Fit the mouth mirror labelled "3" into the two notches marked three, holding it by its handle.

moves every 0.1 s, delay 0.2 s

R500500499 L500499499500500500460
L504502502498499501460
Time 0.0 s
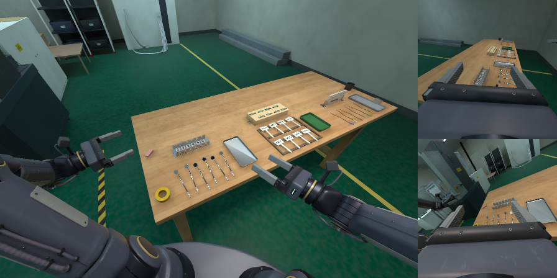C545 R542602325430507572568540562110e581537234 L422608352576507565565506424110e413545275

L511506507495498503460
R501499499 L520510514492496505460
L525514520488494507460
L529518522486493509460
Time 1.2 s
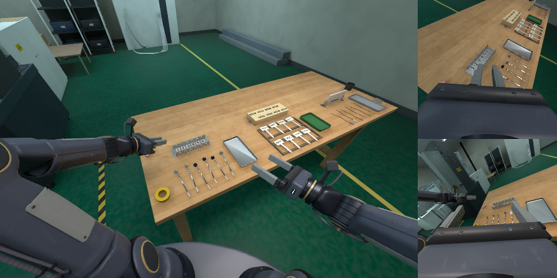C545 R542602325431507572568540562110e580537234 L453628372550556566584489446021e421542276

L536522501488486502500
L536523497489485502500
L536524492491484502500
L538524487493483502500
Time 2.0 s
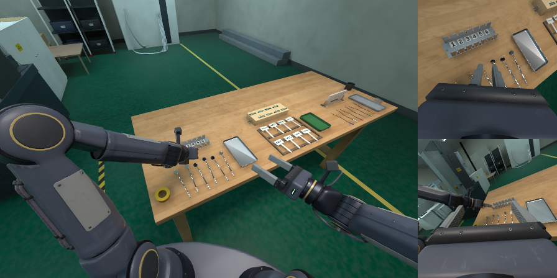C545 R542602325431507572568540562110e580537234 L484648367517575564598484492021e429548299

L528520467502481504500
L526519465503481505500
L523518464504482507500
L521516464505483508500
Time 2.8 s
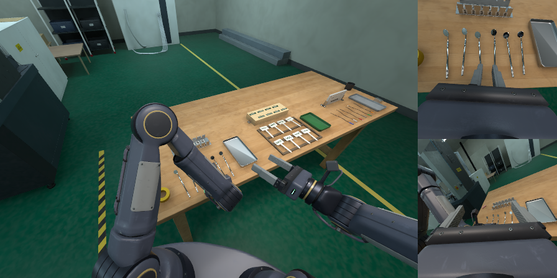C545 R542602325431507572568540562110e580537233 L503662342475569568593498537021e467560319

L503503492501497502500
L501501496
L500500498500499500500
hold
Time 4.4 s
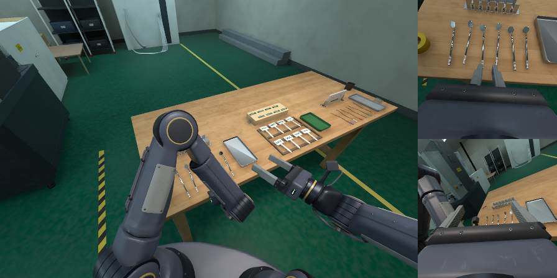C545 R542602325431507572568540562110e580537234 L505664337468568566590500544021e478565320

L500505510485501493500
L500505511484501492500
L500505511483502492500
L499505511483502492500
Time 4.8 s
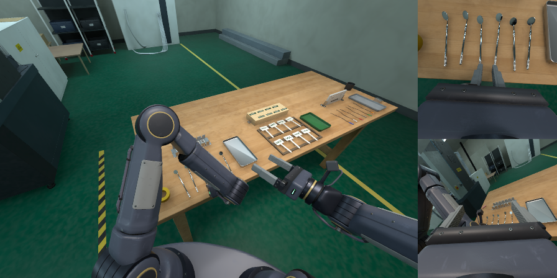C545 R542602325431507572568540562110e580537234 L505667342475583550591501542021e463564323

L500505511483502492500
L500505510484501492500
L500504510484501492500
L500504509484501492500
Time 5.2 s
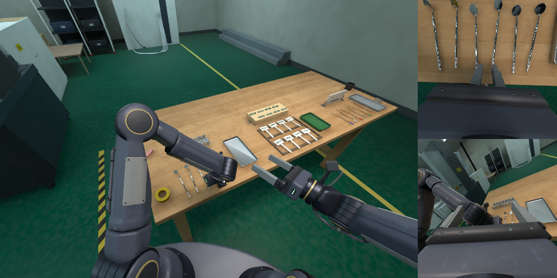C545 R542602325431507572568540562110e580537234 L506669346485594532592501540021e453565325

L500503508486501494500
L500502507488501495500
L500501504492501496500
L500501503495501497500
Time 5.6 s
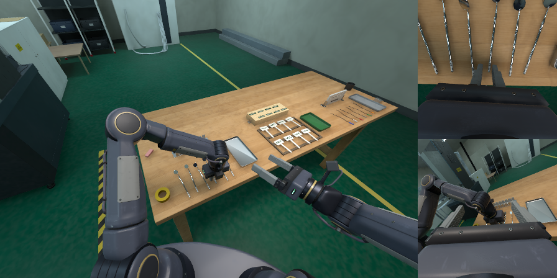C545 R542602325431507572568540562110e580537233 L506671350496600508592500539021e442573329

L500500501497501498500
L500500501498500499500
hold
hold
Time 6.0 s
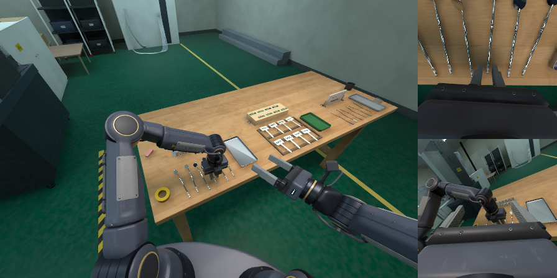C545 R542602325431507572568540562110e580537233 L506671352500600501593500537021e440576330

hold
hold
L500506499e500507504
L500512499
L500512500
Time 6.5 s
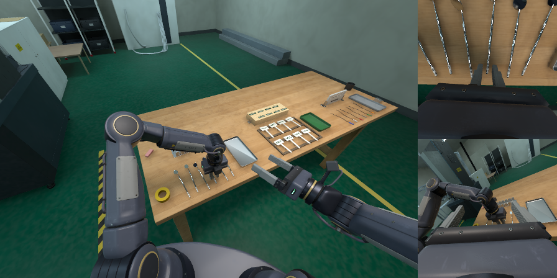C545 R542602325431507572568540562110e580537233 L506671352500600500593500538021e440576330

L499508500
L500504500
hold
L500500499
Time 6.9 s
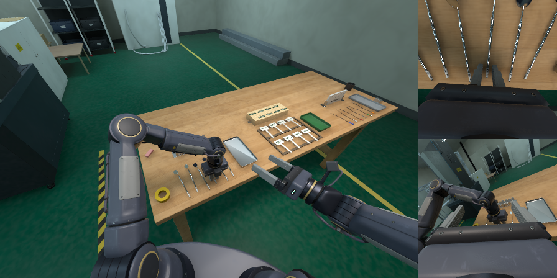C545 R542602325431507572568540562110e580537233 L506676352500600500593500538021e440579332

L499500499500500500479
hold
hold
L500499499
hold
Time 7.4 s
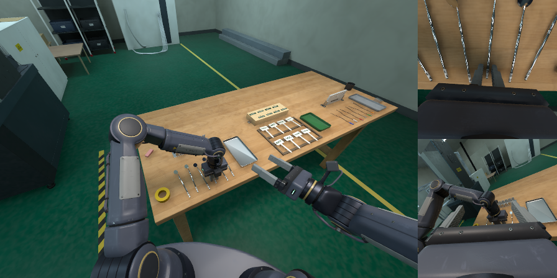C545 R542602325431507572568540562110e580537233 L506676352500600500593500538006e441579332

hold
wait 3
L498489501
L496478504
L492468509
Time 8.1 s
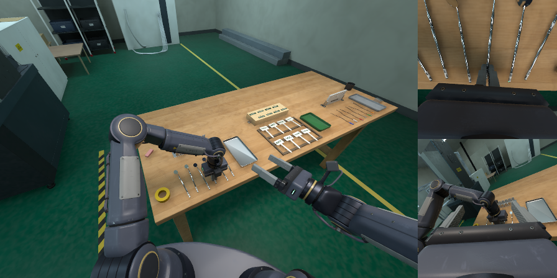C545 R542602325431507572568540562110e580537233 L506676352500600500593500538004e441579332

L488467513
L482475522500499500500
L475486532500498500500
L469496539500497500500
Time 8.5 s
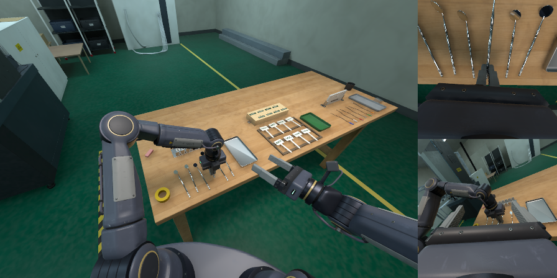C545 R542602325431507572568540562110e580537233 L503665356500600500593500538004e437574329

L466501541
L466503542501498501500
L467503542501497501500
L470503538
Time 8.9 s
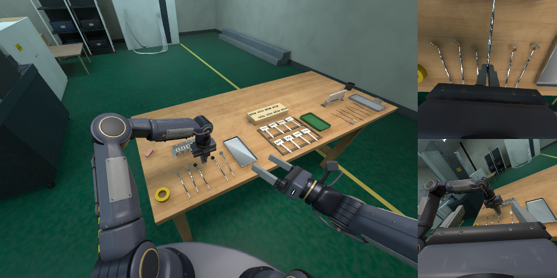C545 R542602325431507572568540562110e580537233 L492662371501600500591500541004e431576328

L475502531500498500500
L481501523
L486500516
L492500509501499500500
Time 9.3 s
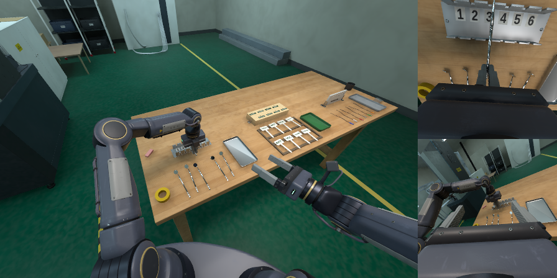C545 R542602325431507572568540562110e580537233 L480664386500600500590500543004e429582331

L496500504
hold
L500499500
hold
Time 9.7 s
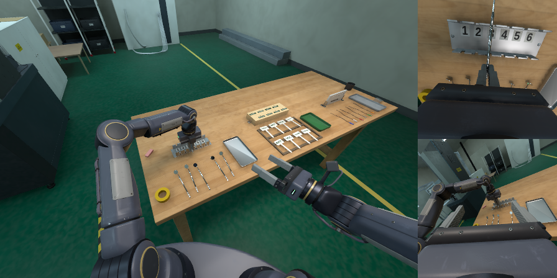C545 R542602325431507572568540562110e580537233 L475664391500600500589500545004e429584331

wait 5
L501499499
hold
hold
hold
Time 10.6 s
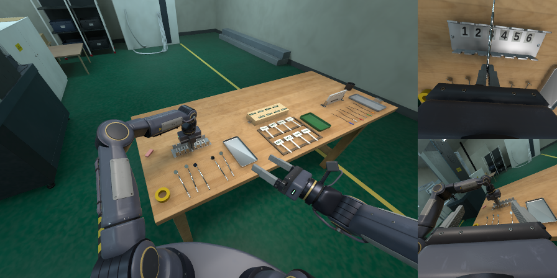C545 R542602325431507572568540562110e580537233 L476664391500600500589500545004e429584332

L501504499
L502508500
L502511500
L501509500
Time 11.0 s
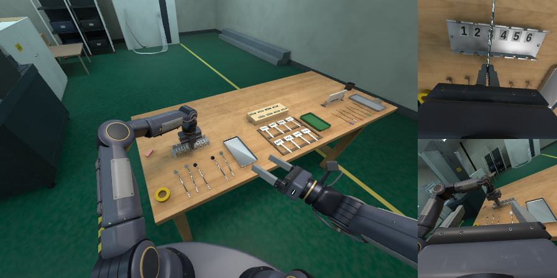C545 R542602325431507572568540562110e580537233 L476665391500600500589500545004e429585332

L500509499
L499508499
L500506499
L500503500
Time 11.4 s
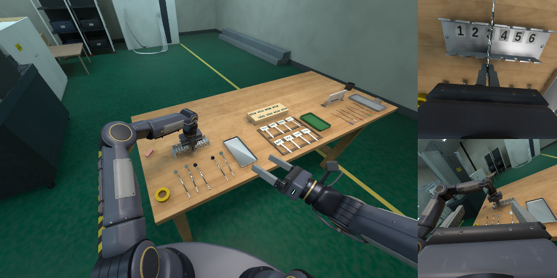C545 R542602325431507572568540562110e580537233 L477670392500600500589500545004e430587333

hold
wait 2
L500499499500501500516
hold
hold
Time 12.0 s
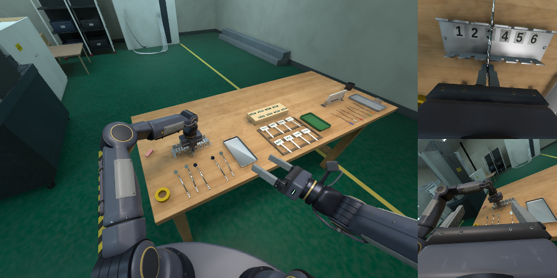C545 R542602325431507572568540562110e580537233 L476671392500600500589500545004e430588333

hold
hold
hold
L500494498501500501500
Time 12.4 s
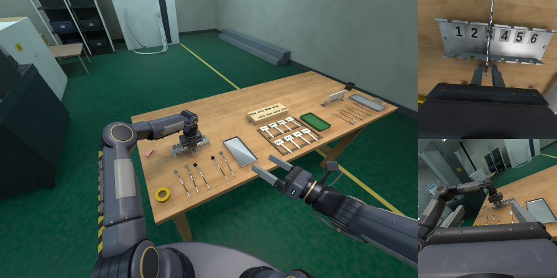C545 R542602325431507572568540562110e580537233 L476671392500600500590500544020e430588333

L501485496503499502500
L503477493506500503500
L503474492508500503500e497479489
L503476491509500504500e498478488
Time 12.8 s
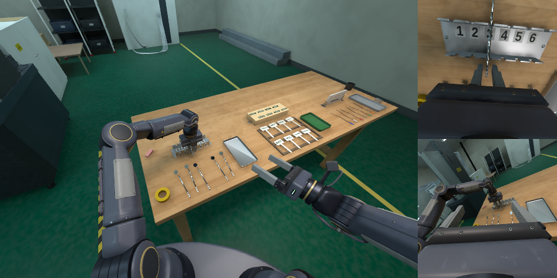C545 R542602325431507572568540562110e580537233 L477669391499600501590500544020e430586332

L503477492512500506500e501475486
L504478492515500507500
L505479491516500508500
L504479490514500507500
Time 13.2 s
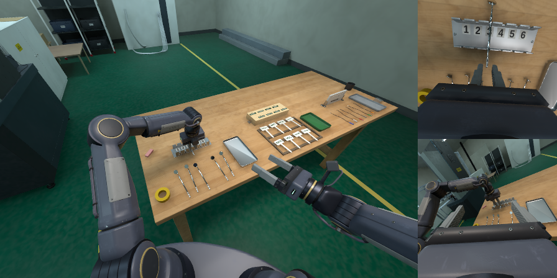C545 R542602325431507572568540562110e580537233 L478659388492599515590500544020e430576327

L503482491512500506500
L502486494510500505500
L502490495507500504500
L501493496504500502500
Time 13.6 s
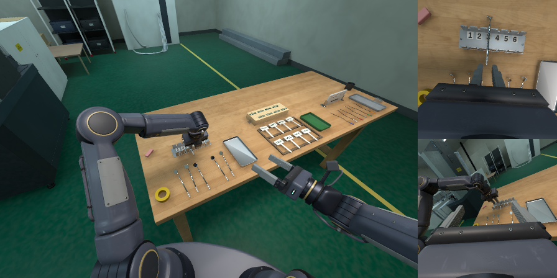C545 R542602325430507572568540562110e580537233 L480650385482591537590500544020e433564320

L500496498503500501500
L500498499
hold
hold
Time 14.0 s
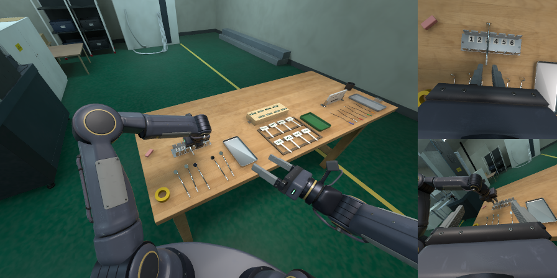C545 R542602325431507572568540562110e580537233 L480648384480588542590500544020e434562319

L499499499
hold
hold
hold
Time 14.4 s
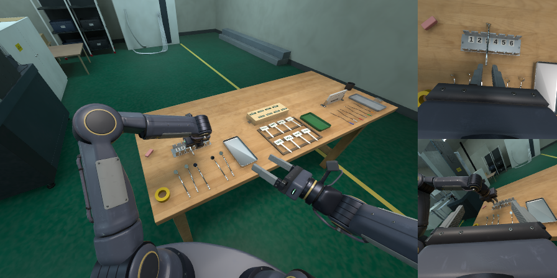C545 R542602325431507572568540562110e580537233 L481647384479588542590500544020e434562319

hold
hold
hold
hold
